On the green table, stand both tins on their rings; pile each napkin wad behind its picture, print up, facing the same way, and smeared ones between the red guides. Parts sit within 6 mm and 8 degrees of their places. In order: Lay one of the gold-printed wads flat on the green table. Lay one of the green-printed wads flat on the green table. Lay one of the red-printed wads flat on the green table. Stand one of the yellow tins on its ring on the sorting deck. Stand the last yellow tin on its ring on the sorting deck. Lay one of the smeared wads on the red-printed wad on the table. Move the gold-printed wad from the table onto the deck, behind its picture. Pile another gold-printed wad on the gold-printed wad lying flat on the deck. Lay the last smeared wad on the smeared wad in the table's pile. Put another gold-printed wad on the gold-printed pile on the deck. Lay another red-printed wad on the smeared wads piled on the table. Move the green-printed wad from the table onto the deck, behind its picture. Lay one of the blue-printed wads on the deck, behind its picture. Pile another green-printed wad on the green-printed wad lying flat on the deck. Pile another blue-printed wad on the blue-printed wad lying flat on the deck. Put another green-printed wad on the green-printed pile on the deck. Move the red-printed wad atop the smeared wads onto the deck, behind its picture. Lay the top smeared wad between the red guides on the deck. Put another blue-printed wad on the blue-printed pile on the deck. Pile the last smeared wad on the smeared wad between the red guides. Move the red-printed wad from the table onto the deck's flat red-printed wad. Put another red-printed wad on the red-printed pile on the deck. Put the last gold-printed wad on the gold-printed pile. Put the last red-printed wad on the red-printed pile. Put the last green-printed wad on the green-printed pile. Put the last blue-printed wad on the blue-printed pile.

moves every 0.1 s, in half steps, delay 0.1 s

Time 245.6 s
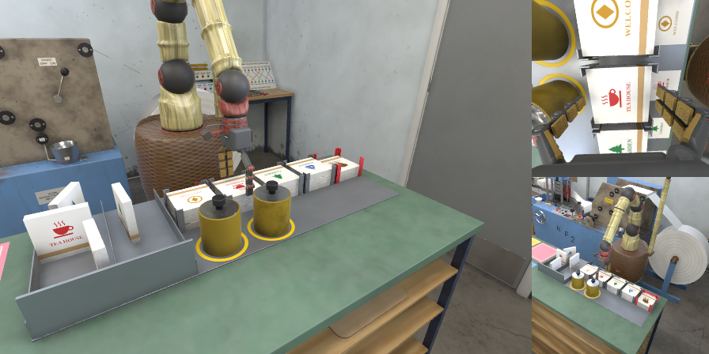C525 R482600438501600500446500584132e444449493

R474438467505500493500
R456414446508498488500
R436416421511496486500
R424434407515496483500
R424450400515498483500
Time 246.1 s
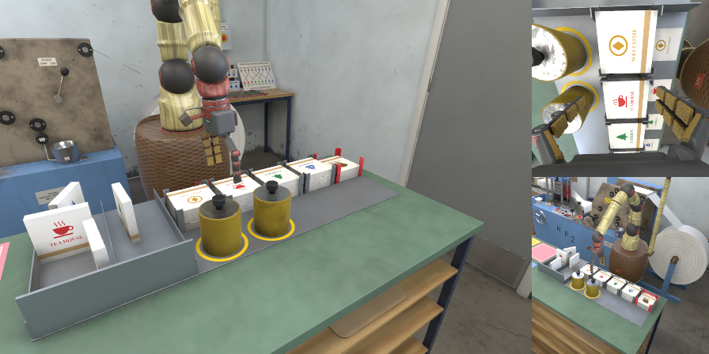C525 R473584427508600505444500583132e435444493

R424458400513498481500
R425462404513498481500
R423460405512496483500
R424460407512496483500
R424462407512498483500
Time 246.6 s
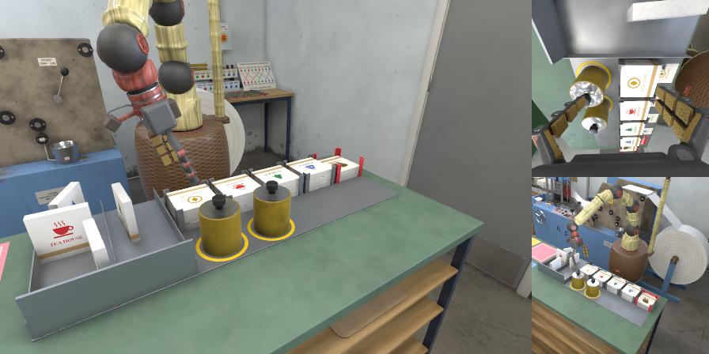C525 R453572400525595519442499581132e424450475

R426468406512498483500
R427476407512498483500
R434496415512498483500
R437516422510498484500
R445532429507498484500
